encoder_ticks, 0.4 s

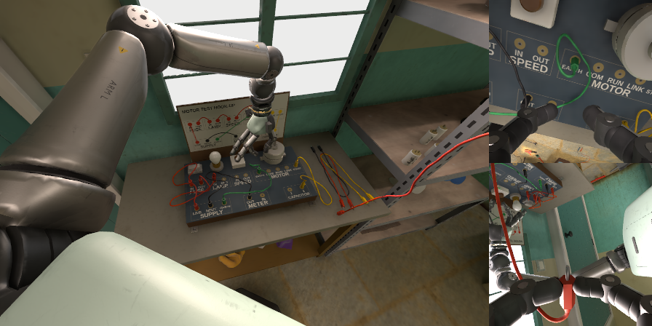R joints 137 73 -114 101 -76 75 -45, 420 -266 481, -21 86 -47, -98 -15 15, 8, tips 0 -16 129, 23 96 135, 0 10 131, -23 98 133. L joints 108 19 -125 74 -67 35 -78, 598 155 174, -16 -10 -98, 73 -68 -5, 22, tips 0 21 145, 23 -102 129, 0 -19 146, -23 -102 129. Torso joints 782. Base. Head 22 50. Camera 127 27 684, 59 24 -77, 38 -93 0
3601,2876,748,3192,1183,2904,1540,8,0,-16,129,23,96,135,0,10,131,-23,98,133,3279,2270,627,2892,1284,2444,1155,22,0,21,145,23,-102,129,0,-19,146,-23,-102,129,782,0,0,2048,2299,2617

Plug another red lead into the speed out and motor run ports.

3635,2866,717,3185,1178,2919,1535,0,0,-12,127,23,95,135,0,5,128,-23,98,133,3279,2270,627,2893,1284,2443,1156,22,0,22,145,23,-102,129,0,-20,146,-23,-102,129,781,0,0,2048,2299,2617
